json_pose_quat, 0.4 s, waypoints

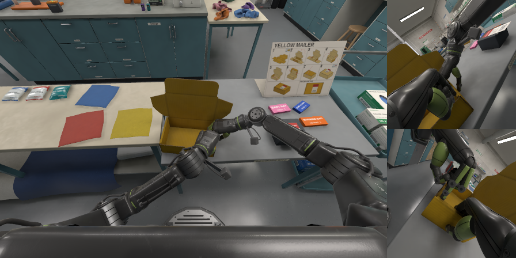R 460 -98 837, 1 28 -96, 5 96 28, 5, tips 14 36 123, 21 57 125, 4 57 124, -12 61 121, -28 59 109. L 397 -84 891, 32 -18 -93, -83 42 -37, 0, tips 21 -44 80, 17 -49 125, 6 -43 74, -10 -40 66, -22 -38 60. Base. Head 0 54. Camera 92 0 1430, 59 0 -81, 0 -100 0
{"right": {"position": [0.460, -0.098, 0.837], "rotation": [0.003, 0.027, 0.989, 0.143], "gripper": 0.005, "thumb": [0.014, 0.036, 0.123], "index": [0.021, 0.057, 0.125], "middle": [0.004, 0.057, 0.124], "ring": [-0.012, 0.061, 0.121], "little": [-0.028, 0.059, 0.109]}, "left": {"position": [0.397, -0.084, 0.891], "rotation": [0.091, -0.512, 0.838, -0.164], "gripper": 0.000, "thumb": [0.021, -0.044, 0.080], "index": [0.017, -0.049, 0.125], "middle": [0.006, -0.043, 0.074], "ring": [-0.010, -0.040, 0.066], "little": [-0.022, -0.038, 0.060]}, "base": [0.000, 0.000, 0.000], "head": [-0.001, 0.944]}

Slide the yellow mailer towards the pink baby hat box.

{"right": {"position": [0.461, -0.101, 0.837], "rotation": [0.003, 0.028, 0.989, 0.145], "gripper": 0.000, "thumb": [0.016, 0.051, 0.118], "index": [0.020, 0.046, 0.121], "middle": [0.005, 0.050, 0.121], "ring": [-0.012, 0.060, 0.121], "little": [-0.026, 0.058, 0.109]}, "left": {"position": [0.399, -0.057, 0.931], "rotation": [0.087, -0.514, 0.840, -0.151], "thumb": [0.022, -0.045, 0.081], "index": [0.017, -0.047, 0.125], "middle": [0.006, -0.043, 0.075]}}
